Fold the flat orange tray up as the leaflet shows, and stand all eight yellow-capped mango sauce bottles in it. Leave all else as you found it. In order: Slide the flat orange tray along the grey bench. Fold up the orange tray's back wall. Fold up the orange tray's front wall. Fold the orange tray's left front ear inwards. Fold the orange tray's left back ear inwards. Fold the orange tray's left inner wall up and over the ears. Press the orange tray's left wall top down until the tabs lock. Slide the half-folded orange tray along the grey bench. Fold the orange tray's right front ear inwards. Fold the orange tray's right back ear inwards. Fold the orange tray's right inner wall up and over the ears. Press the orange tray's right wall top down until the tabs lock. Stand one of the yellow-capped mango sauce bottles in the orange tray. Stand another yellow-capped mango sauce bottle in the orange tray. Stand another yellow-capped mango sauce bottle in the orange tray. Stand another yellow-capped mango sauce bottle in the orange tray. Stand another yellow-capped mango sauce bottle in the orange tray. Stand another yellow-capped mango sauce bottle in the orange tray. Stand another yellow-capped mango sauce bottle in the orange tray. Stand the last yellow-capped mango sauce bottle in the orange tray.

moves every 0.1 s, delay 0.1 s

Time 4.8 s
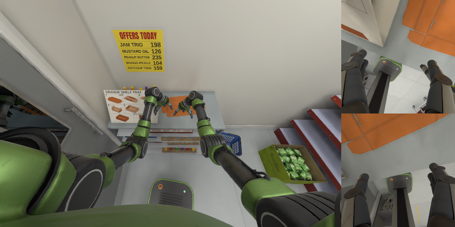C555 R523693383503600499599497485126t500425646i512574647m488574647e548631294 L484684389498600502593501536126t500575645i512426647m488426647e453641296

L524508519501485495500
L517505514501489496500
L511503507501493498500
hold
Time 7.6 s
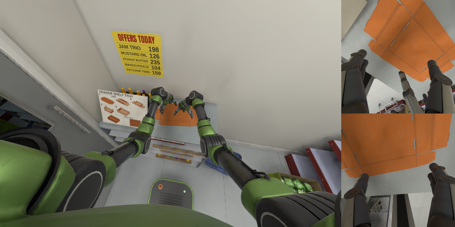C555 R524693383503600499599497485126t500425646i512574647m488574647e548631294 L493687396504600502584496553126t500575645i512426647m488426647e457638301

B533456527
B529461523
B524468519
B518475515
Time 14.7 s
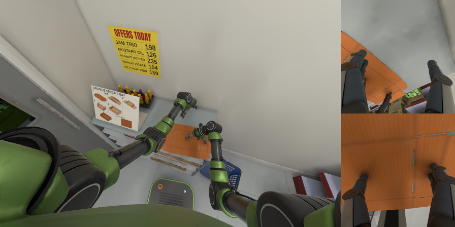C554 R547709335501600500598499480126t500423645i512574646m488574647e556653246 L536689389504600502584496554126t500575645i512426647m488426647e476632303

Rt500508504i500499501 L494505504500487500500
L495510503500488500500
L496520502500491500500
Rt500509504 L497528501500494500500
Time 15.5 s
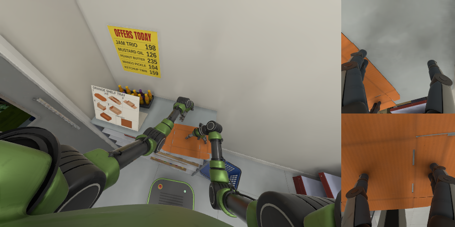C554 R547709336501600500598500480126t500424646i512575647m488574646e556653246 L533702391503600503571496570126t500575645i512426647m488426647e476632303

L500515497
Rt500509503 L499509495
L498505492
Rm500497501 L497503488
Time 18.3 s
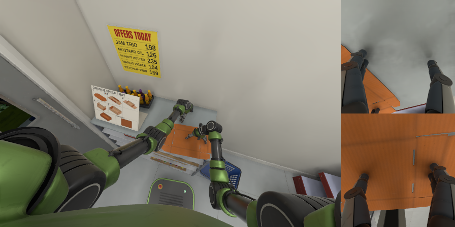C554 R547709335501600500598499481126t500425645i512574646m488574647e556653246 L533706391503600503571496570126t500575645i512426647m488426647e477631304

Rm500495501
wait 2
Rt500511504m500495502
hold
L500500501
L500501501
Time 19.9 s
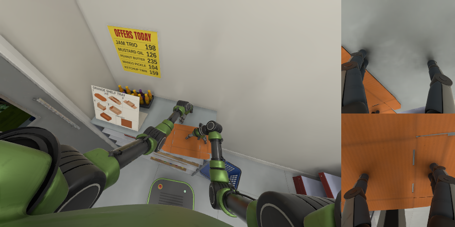C554 R547709336501600500598499481126t500425645i512574647m488574647e556653246 L533708390503600503571496571126t500575645i512426646m488426646e477631303

L497504487
Rm500494502 L498504486m500498500
Lm500495499
Rt500511504 Lm500491497
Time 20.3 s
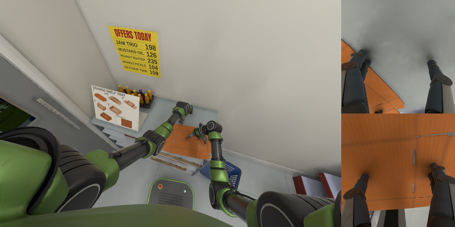C554 R548709335501600500598499481126t500425645i512575647m488574647e556653246 L532707387502600503572496570126t500575645i512426647m488433649e475634300

L501505491m500488496
Ri500493502 L501502492m500486495
L501498492m500484494
Rm500493502 L501494492m500482493
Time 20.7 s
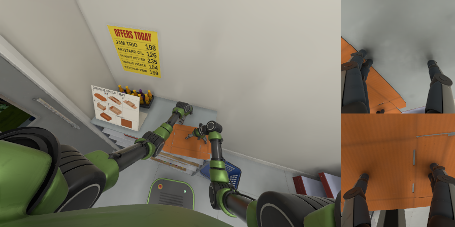C554 R548709335501600500598499481126t500425645i512575647m488575647e556653246 L532707386502600504572496569126t500575645i512426647m488435650e474635299

L501488491m500480492
Rt500511504 L499484490m500484493
L499481495m500502500
L499484497m500507503
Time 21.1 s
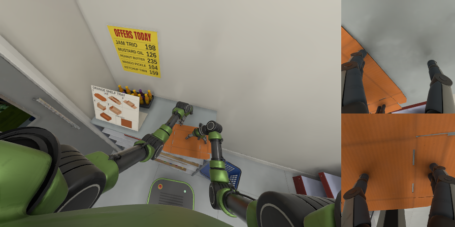C554 R547709336501600500598499481126t500425645i512574647m488574646e556653246 L532703384503600503571495570126t500575645i512426647m488418643e473638296

Rt500511505 L501484504m500507503
L502484509m500504502
L502488513
L502496513
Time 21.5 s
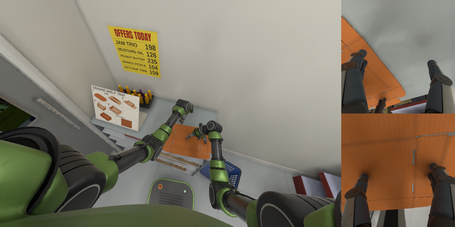C554 R548709336501600500598499481126t500424646i512574647m488574646e556653247 L532697384503600503571495571126t500575645i512426647m488425646e473638296

L502508515
Rt500512504 L503518516
L503525513
L502526508
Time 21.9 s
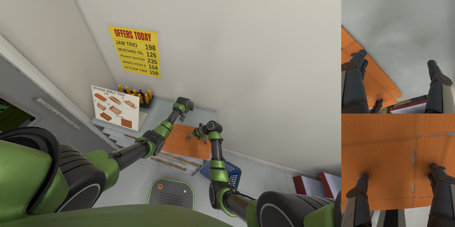C554 R548708336500600500598500481126t500425646i512574647m488574646e556653247 L533699389503600503571496571126t500575645i512426647m488426647e475634301

L500521502
Rt500512504m500494503 L499515497
Ri500494502 L499508496
hold
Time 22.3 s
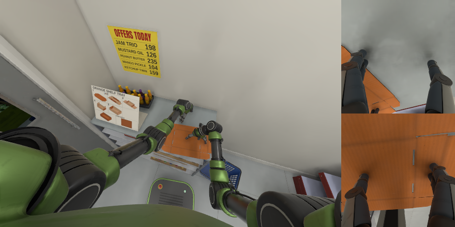C554 R547709335501600500598499481126t500425646i512574647m488574646e556653246 L533706391503600503571496571126t500575645i512426647m488426647e477631304

Rt500512503m500494502
hold
hold
Rt500511504 L500503500
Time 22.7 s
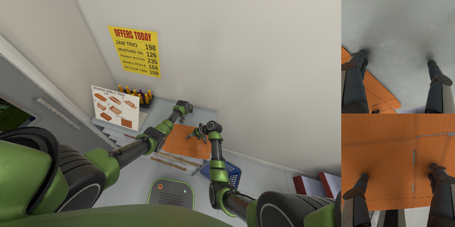C554 R547709335501600500598499481126t500425645i512574646m488574647e556653246 L533707390503600503571496571126t500575645i512426647m488426647e477631304

L500505499
Rt500511505 L499505496
L498504492
L498504489
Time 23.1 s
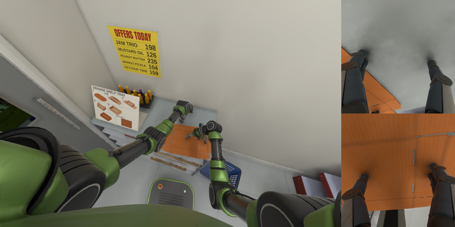C554 R547709336501600500598499481126t500425645i512574646m488574647e556653247 L533708390503600503571496571126t500575645i512426646m488425646e477631304

L497503488m500501500
L497503487
L498504487
L499505489m500496499
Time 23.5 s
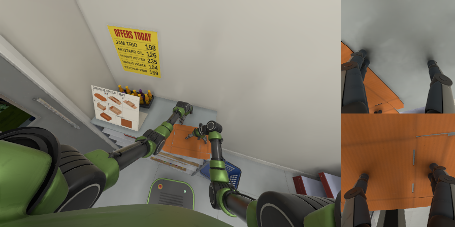C554 R548709335501600500598499481126t500425645i512574646m488574647e556653246 L532708387503600503571496570126t500575645i512426647m488430648e475634301

Rt500512504 Lm500493498
L501504492m500490497
L501501493500497499500m500488496
Rt500511504i500494503 L501498493m500486495
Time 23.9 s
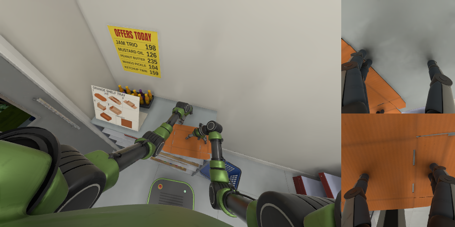C554 R548709335500600500598500481126t500425646i512574646m488574646e556653246 L532707386502600503572496569126t500575645i512426647m488434649e475635299

Rm500493503 L501494493m500484494
L500488491m500482493
L499484489m500480492
L499481493m500499499
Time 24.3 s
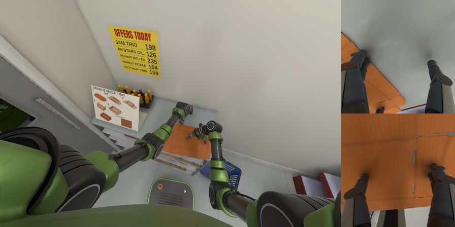C554 R547708335501600500598499481126t500425645i512574647m488574647e556653246 L532705384503600504571495570126t500575645i512426647m488424646e474637297

L499484496m500506502
L501484503m500507503
Ri500494502 L502484509
Rm500493502 L502488512m500502501
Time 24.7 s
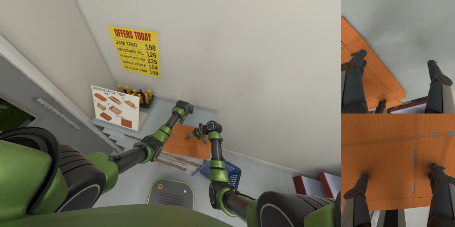C554 R548709336501600500598499481126t500425645i512574647m488574647e556653247 L532699383503600504570495571126t500575645i512426647m488424645e473638295

L502496513
L502508514
Rm500494502 L503517516
L503524513
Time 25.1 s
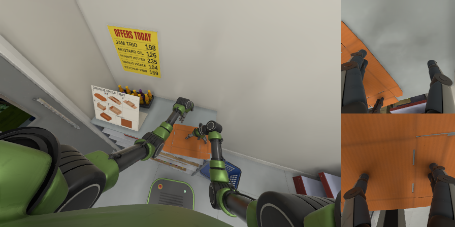C554 R547709336501600500598499481126t500425645i512574647m488574647e556653247 L532697387503600504570495571126t500575645i512426647m488425646e474635299

L502526509
Ri500494501 L500522502
L499516497
hold
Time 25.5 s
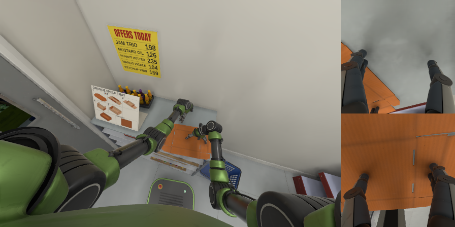C554 R547709335501600500598499481126t500425645i512574647m488574647e556653246 L533705391503600503570496571126t500575645i512426647m488425646e476631304

Ri500495502 L500503497
hold
hold
hold
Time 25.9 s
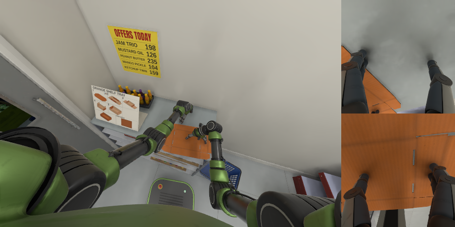C554 R547709335501600500598499481126t500425645i512574646m488574646e556653246 L533707390503600504570495571126t500575645i512426647m488425646e476632303

L500503500
L499505499
L499505496
Ri500496502 L498504492
L497504488
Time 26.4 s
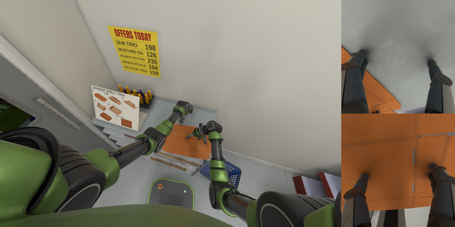C554 R547709336501600500598499481126t500425645i512573646m488574646e556653247 L533708390503600504570495571126t500575645i512426646m488425646e476632303

L496504486m500501501
Rt500511505 L497504486
L498505485m500497499
L499506487m500494498
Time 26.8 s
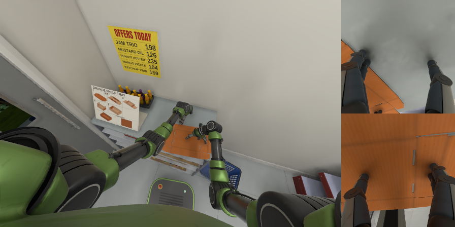C554 R548709335501600500598499481126t500425646i512574647m488574646e556653246 L532707387502600504571496570126t500575645i512426647m488432649e475635300

L500506489499498499500m500490497
L501505491m500487496
Rt500510503 L501502492m500484494
L501499492m500482493
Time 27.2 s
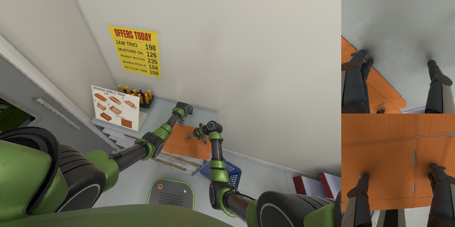C554 R548708335500600500598500482126t500425646i512574647m488574646e556653246 L531707385502600504572496569126t500575645i512426647m488437650e474636298

L501494491m500479492
Rt500510503 L500488490m500476490
L499484489m500480492
L499482495m500502500
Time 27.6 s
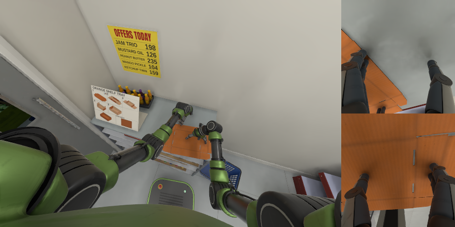C554 R547708335500600500598500482126t500425646i512574647m488574646e556653246 L531705383503600503571496570126t500575645i512426647m488421645e473638296

L500484499m500508504
L501484506m500509504
L502484511
L503488513
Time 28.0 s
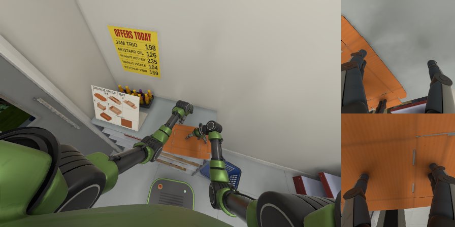C554 R548709336501600500598499481126t500425645i512574647m488574647e556653247 L531699383503600503570495571126t500575645i512426647m488423646e473639295

Rm500494503 L503496513
Rt500510504 L502509514
L503518516
L502525513
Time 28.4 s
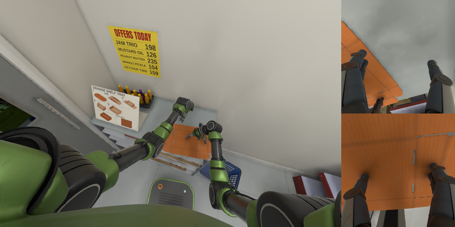C554 R547709336501600500598499481126t500425645i512574647m488574647e556653247 L532697387503600503570496571126t500575645i512426647m488425647e474635299

Rm500494502 L502525509
L500521502
L499515497
L499508496
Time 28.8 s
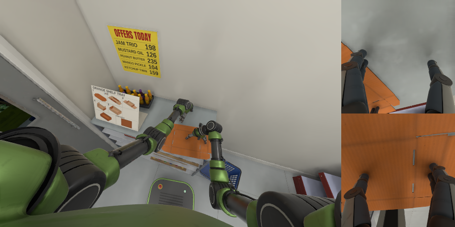C554 R547709335501600500598499481126t500425645i512574647m488574647e556653246 L533705391503600503570496571126t500575645i512426647m488426647e477631304

L500503497
Ri500497502
Rm500494501
Ri500497501
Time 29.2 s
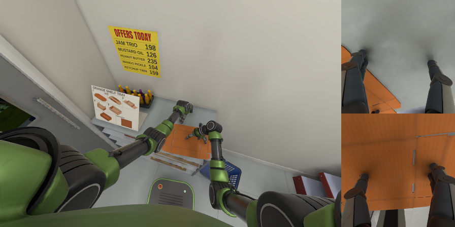C554 R547708336501600500598499481126t500425646i512574647m488574647e556653247 L533707390503600503570496571126t500575645i512426647m488426647e476632303

L500501500
Rm500495502 L500503499
L500505498
Rm500496502 L499505495
L498504491
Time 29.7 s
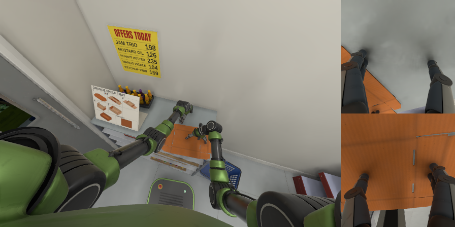C554 R547709336501600500598499481126t500425646i512574647m488573646e556653246 L533708390503600503570496571126t500575645i512426647m488425647e476632303

L497504487
L497504486
Rt500509503m500496502 L498504488
hold
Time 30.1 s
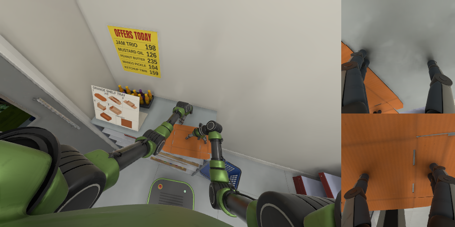C554 R548709335501600500598499481126t500425646i512574647m488573647e556653246 L532708387502600504571496571126t500575645i512426647m488430648e475634300

Ri500496501 L500503493m500493497
L501501494m500491497
L501498494m500489496
L501494494m500487495
